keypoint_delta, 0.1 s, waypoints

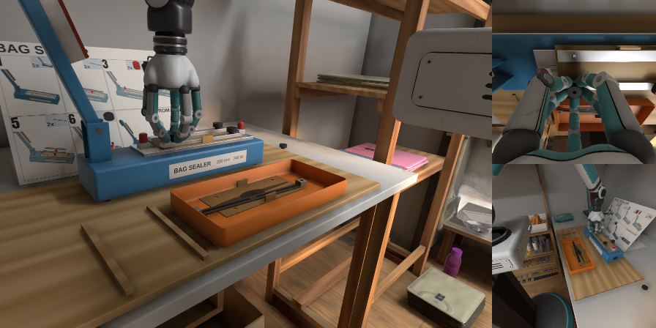R -137 152 585, 0 100 0, 98 0 -22, 22, tips 0 -18 146, 18 -7 146, 11 16 146, -11 16 146, -18 -5 146. Base. Camera 264, 2 33 94, 100 -6 0

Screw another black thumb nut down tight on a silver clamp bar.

R501500499494500493505500509t500500500i500501500m500501500r499500500l499498500 B500500500
